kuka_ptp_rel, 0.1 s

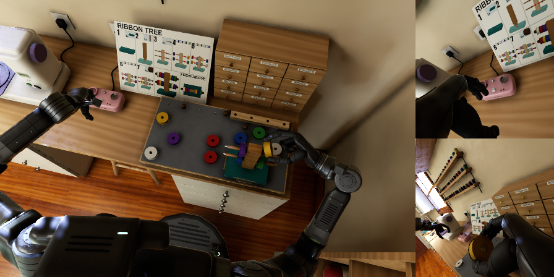R joints 14 33 24 105 106 -86 19, 393 -265 299, -18 93 -33, 95 25 18, 42, tips 15 18 124, 24 74 126, 6 74 125, -10 43 56, -22 42 51. L joints 53 70 -52 113 48 -76 59, 477 379 186, 0 0 -100, -95 -32 0, 59, tips 15 -10 124, 24 -84 125, 6 -83 125, -10 -40 66, -21 -39 60. Torso joints 319. Base. Camera 77 -132 1059, 38 7 -92, 18 -98 0

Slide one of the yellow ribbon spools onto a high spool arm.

R: PTP_REL {A1 -1.27, A2 -1.71, A3 2.71, A4 -3.08, A5 1.14, A6 -0.28, A7 -2.30}
R: GRIP(26.5)
L: GRIP(58.8)
